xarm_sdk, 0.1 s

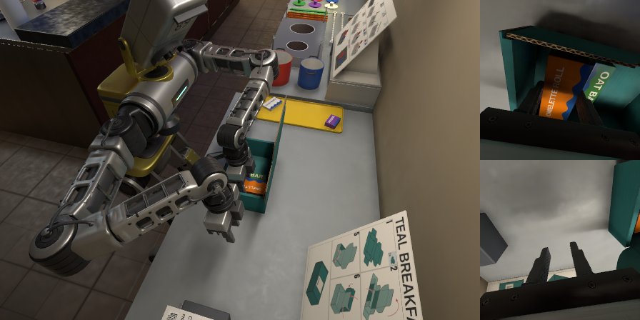R 370 -327 125, 21 0 -98, -2 100 0, 36. L 351 -126 46, 20 1 -98, -3 100 1, 54. Base. Camera 476 -637 753, -18 64 -74, 96 27 0
right.set_servo_cartesian([369.6, -326.8, 125.3, 180.0, 12.0, -178.7])
right.set_gripper_position(274)
left.set_servo_cartesian([351.0, -125.7, 46.3, 179.6, 11.8, -178.4])
left.set_gripper_position(417)
base.move(0.0, 0.0, 0.0)

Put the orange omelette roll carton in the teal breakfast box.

right.set_servo_cartesian([369.5, -326.8, 125.3, 180.0, 12.0, -178.7])
left.set_servo_cartesian([351.0, -125.7, 26.3, 179.8, 11.9, -178.4])
left.set_gripper_position(399)
base.move(-0.1, 0.0, 0.0)
